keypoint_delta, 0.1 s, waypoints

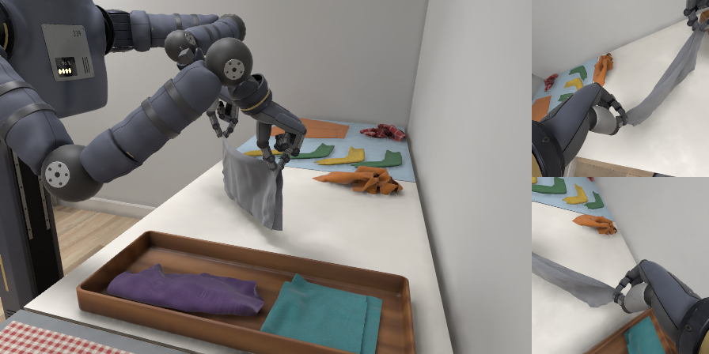R 30 231 707, 0 100 8, 87 -4 48, 0, tips 16 40 122, 16 56 124, 7 45 63, -10 43 56, -22 42 51. L -98 229 940, -3 99 -11, -99 -4 -14, 0, tips 17 -41 123, 16 -55 124, 7 -45 63, -10 -43 56, -22 -42 51. Base. Camera 401, 1 34 94, 100 -4 0

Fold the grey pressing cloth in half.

R497511502503501501503500501t500511496i502489496m500500500r500500500l501498501 L499511503499501500499501500t500488495i502512495m500500500r500500500l500500500 B500500501
